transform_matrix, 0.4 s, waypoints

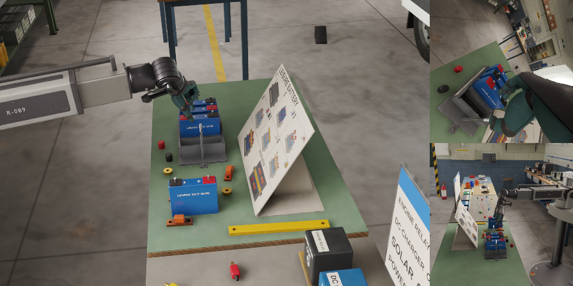R 722 -44 172, 34 -13 -93, 38 92 1, 47, tips 15 17 122, 24 79 123, 6 79 123, -8 30 73, -18 31 64. Base. Camera 160 -1337 949, 38 76 -54, 88 -47 -5
matrix: -0.860 0.381 0.339 0.722 0.360 0.924 -0.126 -0.044 -0.361 0.013 -0.932 0.172; gripper: 0.047; thumb: 0.015 0.017 0.122; index: 0.024 0.079 0.123; middle: 0.006 0.079 0.123; ring: -0.008 0.030 0.073; little: -0.018 0.031 0.064
base: 0.000 0.000 0.000

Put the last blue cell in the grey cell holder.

matrix: -0.859 0.389 0.334 0.657 0.366 0.921 -0.131 -0.166 -0.359 0.010 -0.933 0.174; thumb: 0.015 0.016 0.122; index: 0.024 0.078 0.123; middle: 0.006 0.078 0.123; ring: -0.008 0.031 0.077; little: -0.018 0.032 0.070
